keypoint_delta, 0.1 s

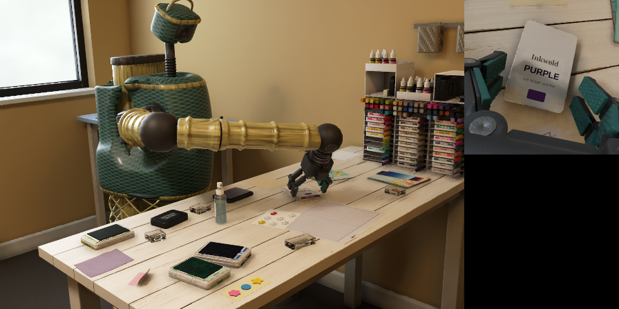R 225 508 1575, -18 82 54, 95 0 31, 95. Base. Camera 542, -1 24 97, 100 3 0

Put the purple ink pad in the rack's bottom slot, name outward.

R499502500500500501500500500 B500500500
